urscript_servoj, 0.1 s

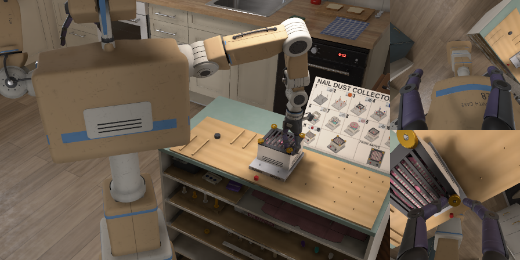R joints 32 110 -101 101 -22 7 -105, 40 -632 129, -1 0 -100, -99 -13 1, 31, tips 0 -24 146, 0 23 147. L joints 158 2 -109 93 -71 67 -89, 275 72 559, 0 0 -100, 0 -100 0, 126, tips 0 75 146, 0 -74 147. Torso joints 702. Base. Camera -1206 6 1148, 81 -17 -56, -22 -97 -2
servoj([0.5606, 1.9262, -1.7669, 1.7686, -0.3841, 0.1136, -1.8254]) # right
rq_move(193) # right
set_thumb([0.000, -0.024, 0.146]) # right
set_index([0.000, 0.023, 0.147]) # right
servoj([2.7515, 0.0377, -1.8948, 1.6160, -1.2331, 1.1671, -1.5555]) # left
rq_move(0) # left
set_thumb([0.000, 0.075, 0.146]) # left
set_index([0.000, -0.074, 0.147]) # left
set_torso([0.702])
set_base([0.000, 0.000, 0.0000])

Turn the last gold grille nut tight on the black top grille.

servoj([0.4853, 1.9138, -1.7315, 1.7603, -0.3433, 0.1273, -2.3030]) # right
rq_move(200) # right
set_thumb([0.000, -0.022, 0.145]) # right
set_index([0.000, 0.019, 0.146]) # right
servoj([2.7492, 0.0383, -1.8930, 1.6183, -1.2325, 1.1640, -1.5532]) # left
